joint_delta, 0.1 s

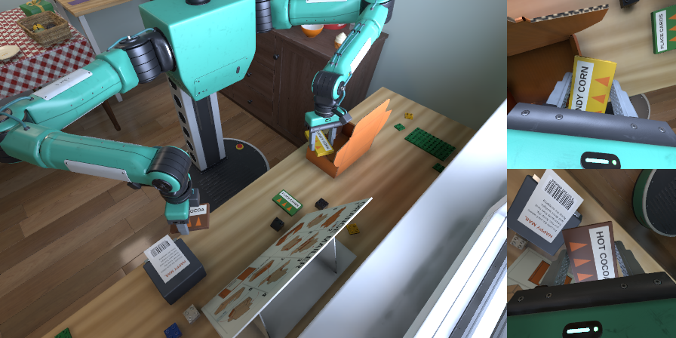R joints 103 68 -104 108 -84 91 -15, 519 -399 167, -8 -2 -100, -81 59 5, 68. L joints 101 34 -108 112 86 -70 55, 551 98 127, 16 -7 -98, -40 -92 0, 56. Torso joints 530. Base. Camera 921 -489 804, -50 40 -77, 64 77 -2

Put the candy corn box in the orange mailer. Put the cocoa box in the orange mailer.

R507465490529506474474492 L508557479515480499559492 B500500500
